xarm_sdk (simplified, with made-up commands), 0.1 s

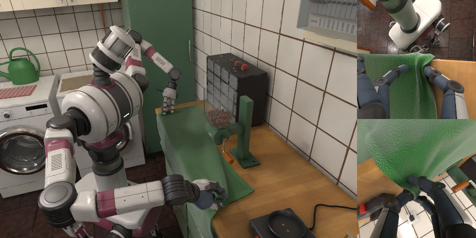R 694 -129 940, 34 70 -63, -59 68 44, 0, tips 0 -4 145, 23 -6 143, 0 13 149, -23 -6 143. L 144 404 905, -11 -54 -84, -68 66 -34, 34, tips 0 26 143, 23 -102 129, 0 -26 147, -23 -103 129. Camera 920 -774 1640, -43 76 -49, 88 47 -6
right.set_servo_cartesian([694.0, -129.4, 939.6, 145.3, 40.2, -163.2])
right.set_gripper_position(0)
right.move_thumb(0.0, -4.3, 145.2)
right.move_index(23.0, -6.0, 143.0)
right.move_middle(0.0, 13.1, 148.7)
right.move_ring(-23.0, -5.5, 143.2)
left.set_servo_cartesian([144.5, 404.1, 905.5, -158.0, -25.7, -144.1])
left.set_gripper_position(227)
left.move_thumb(0.0, 25.9, 143.3)
left.move_index(23.0, -102.1, 129.3)
left.move_middle(0.0, -25.5, 146.9)
left.move_ring(-23.0, -102.8, 129.0)

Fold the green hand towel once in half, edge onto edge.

right.set_servo_cartesian([694.1, -129.2, 939.6, 145.3, 40.1, -163.2])
right.move_thumb(0.0, 10.0, 137.5)
right.move_index(23.0, -6.4, 142.7)
right.move_middle(0.0, -2.0, 143.2)
right.move_ring(-23.0, -5.4, 143.6)
left.set_servo_cartesian([147.1, 402.2, 901.3, -164.0, -26.7, -141.4])
left.set_gripper_position(376)
left.move_thumb(0.0, 44.9, 145.3)
left.move_index(23.0, -102.7, 129.6)
left.move_middle(0.0, -29.6, 146.9)
left.move_ring(-23.0, -102.9, 129.3)
